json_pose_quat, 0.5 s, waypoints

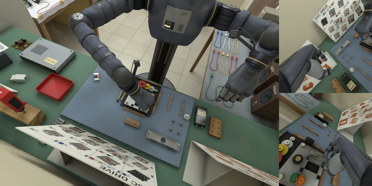R 511 -35 70, -10 1 -99, 13 99 0, 0, tips 18 38 106, 20 51 108, 7 45 63, -10 43 56, -22 42 51. L 502 223 275, 0 0 -100, -93 38 0, 15, tips 15 -26 124, 15 -68 126, 7 -44 74, -10 -40 66, -21 -39 60. Camera 869 -32 708, -54 -6 -84, -26 96 10
{"right": {"position": [0.511, -0.035, 0.070], "rotation": [0.053, -0.063, -0.997, -0.004], "gripper": 0.000, "thumb": [0.018, 0.038, 0.106], "index": [0.020, 0.051, 0.108], "middle": [0.007, 0.045, 0.063], "ring": [-0.010, 0.043, 0.056], "little": [-0.022, 0.042, 0.051]}, "left": {"position": [0.502, 0.223, 0.275], "rotation": [0.001, -0.559, 0.829, 0.001], "gripper": 0.015, "thumb": [0.015, -0.026, 0.124], "index": [0.015, -0.068, 0.126], "middle": [0.007, -0.044, 0.074], "ring": [-0.010, -0.040, 0.066], "little": [-0.021, -0.039, 0.060]}}

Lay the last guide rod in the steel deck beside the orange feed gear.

{"right": {"position": [0.495, -0.087, 0.046], "rotation": [0.055, -0.058, -0.997, -0.003], "thumb": [0.018, 0.043, 0.104], "index": [0.020, 0.047, 0.106], "little": [-0.021, 0.042, 0.051]}, "left": {"rotation": [0.002, -0.559, 0.829, 0.002], "thumb": [0.015, -0.025, 0.124], "index": [0.016, -0.068, 0.125], "little": [-0.021, -0.039, 0.059]}}
